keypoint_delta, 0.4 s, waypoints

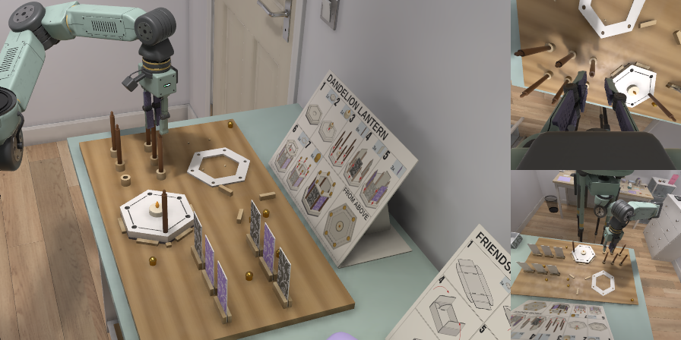R -185 868 1394, 0 100 -1, 62 -1 -78, 30. Base. Camera 1054, 3 58 81, 100 -5 0

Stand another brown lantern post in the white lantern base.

R500503508500500502500500502
